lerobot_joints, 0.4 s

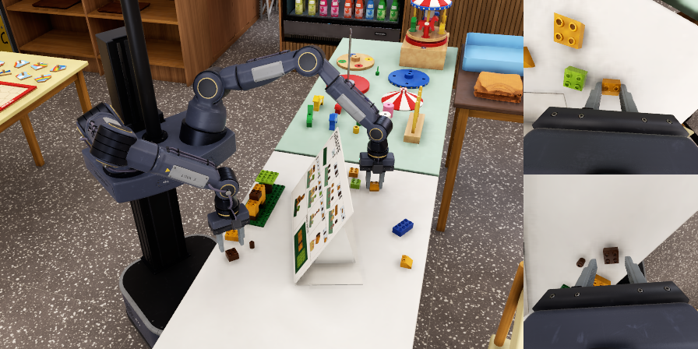R joints 6 68 34 93 -69 57 -100, 477 -37 54, 0 -1 -100, -22 -98 1, 52. L joints 38 61 3 57 -24 52 -66, 519 530 17, 0 0 -100, 66 75 0, 31. Torso joints 549. Base. Camera 1469 -619 1118, -66 47 -58, 61 79 -5
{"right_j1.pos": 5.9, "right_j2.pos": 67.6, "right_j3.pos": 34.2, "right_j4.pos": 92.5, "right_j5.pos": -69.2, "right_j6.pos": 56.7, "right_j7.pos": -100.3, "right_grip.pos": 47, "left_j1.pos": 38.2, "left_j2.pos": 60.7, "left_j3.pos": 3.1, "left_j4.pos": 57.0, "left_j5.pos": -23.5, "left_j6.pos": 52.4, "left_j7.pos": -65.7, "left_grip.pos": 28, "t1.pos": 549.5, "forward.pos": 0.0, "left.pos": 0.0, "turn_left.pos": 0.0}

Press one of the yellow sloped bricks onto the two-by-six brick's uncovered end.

{"right_j1.pos": 5.8, "right_j2.pos": 67.7, "right_j3.pos": 34.2, "right_j4.pos": 92.5, "right_j5.pos": -69.2, "right_j6.pos": 56.7, "right_j7.pos": -100.3, "right_grip.pos": 47, "left_j1.pos": 37.9, "left_j2.pos": 60.2, "left_j3.pos": 2.8, "left_j4.pos": 57.6, "left_j5.pos": -23.7, "left_j6.pos": 52.0, "left_j7.pos": -65.3, "left_grip.pos": 19, "t1.pos": 549.5, "forward.pos": 0.0, "left.pos": 0.0, "turn_left.pos": 0.0}
